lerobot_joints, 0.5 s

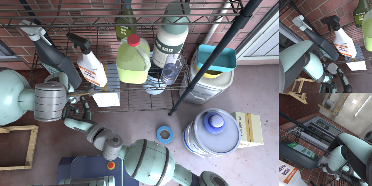R joints 23 44 -59 128 -16 -24 -29, 480 -31 218, 98 17 -12, -17 98 0, 14, tips 15 26 124, 15 64 125, 7 45 63, -10 42 56. L joints 94 9 -95 107 60 -104 120, 488 -31 269, 0 0 -100, -91 -42 0, 26, tips 15 -18 124, 15 -75 125, 6 -44 74, -10 -40 66. Torso joints 242. Camera 261 -227 793, 38 -6 -92, -6 -100 4
{"right_j1.pos": 22.8, "right_j2.pos": 44.0, "right_j3.pos": -58.6, "right_j4.pos": 128.3, "right_j5.pos": -15.7, "right_j6.pos": -23.8, "right_j7.pos": -29.1, "right_grip.pos": 14, "right_thumb_x.pos": 15.0, "right_thumb_y.pos": 25.8, "right_thumb_z.pos": 124.1, "right_index_x.pos": 15.2, "right_index_y.pos": 63.7, "right_index_z.pos": 125.0, "right_middle_x.pos": 6.7, "right_middle_y.pos": 45.0, "right_middle_z.pos": 62.6, "right_ring_x.pos": -10.1, "right_ring_y.pos": 42.3, "right_ring_z.pos": 56.3, "left_j1.pos": 93.8, "left_j2.pos": 9.2, "left_j3.pos": -95.1, "left_j4.pos": 107.2, "left_j5.pos": 59.7, "left_j6.pos": -104.4, "left_j7.pos": 120.0, "left_grip.pos": 28, "left_thumb_x.pos": 15.2, "left_thumb_y.pos": -18.0, "left_thumb_z.pos": 124.4, "left_index_x.pos": 15.0, "left_index_y.pos": -75.3, "left_index_z.pos": 125.4, "left_middle_x.pos": 6.2, "left_middle_y.pos": -43.6, "left_middle_z.pos": 74.4, "left_ring_x.pos": -10.4, "left_ring_y.pos": -40.2, "left_ring_z.pos": 65.9, "t1.pos": 242.0}

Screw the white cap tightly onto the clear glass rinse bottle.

{"right_j1.pos": 22.7, "right_j2.pos": 44.2, "right_j3.pos": -58.5, "right_j4.pos": 128.2, "right_j5.pos": -15.7, "right_j6.pos": -23.5, "right_j7.pos": -29.0, "right_grip.pos": 0, "right_thumb_x.pos": 16.7, "right_thumb_y.pos": 40.7, "right_thumb_z.pos": 120.1, "right_index_x.pos": 17.2, "right_index_y.pos": 50.6, "right_index_z.pos": 121.3, "right_middle_x.pos": 6.7, "right_middle_y.pos": 45.0, "right_middle_z.pos": 62.6, "right_ring_x.pos": -10.1, "right_ring_y.pos": 42.4, "right_ring_z.pos": 56.3, "left_j1.pos": 93.7, "left_j2.pos": 9.3, "left_j3.pos": -95.1, "left_j4.pos": 107.3, "left_j5.pos": 59.6, "left_j6.pos": -104.3, "left_j7.pos": 119.9, "left_grip.pos": 28, "left_thumb_x.pos": 15.4, "left_thumb_y.pos": -17.9, "left_thumb_z.pos": 124.4, "left_index_x.pos": 15.3, "left_index_y.pos": -75.4, "left_index_z.pos": 125.4, "left_middle_x.pos": 6.1, "left_middle_y.pos": -44.1, "left_middle_z.pos": 74.2, "left_ring_x.pos": -10.4, "left_ring_y.pos": -40.3, "left_ring_z.pos": 66.0, "t1.pos": 242.0}
